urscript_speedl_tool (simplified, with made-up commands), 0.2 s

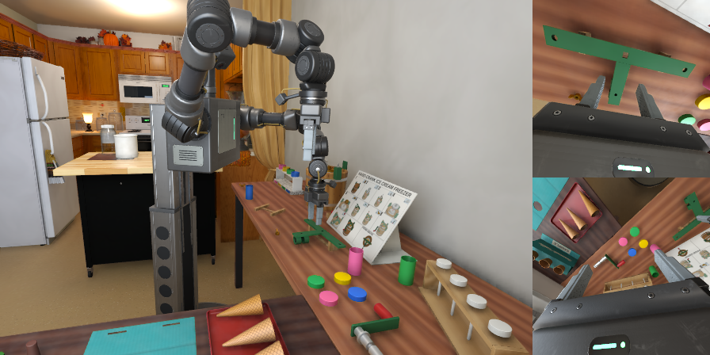R 115 106 774, 0 100 0, 21 0 98, 110. L 204 419 1133, 0 100 0, 32 0 -95, 56. Base. Camera 519, 1 22 98, 100 -3 0

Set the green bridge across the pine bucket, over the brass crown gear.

right: speedl(in_tool([0.000, 0.000, 0.000, 0.00, 0.00, 0.00]), a=5)
right: rq_move(0)
left: speedl(in_tool([0.001, -0.004, 0.118, 0.00, 0.00, 0.00]), a=5)
left: rq_move(126)
set_base([0.000, 0.000, 0.00])
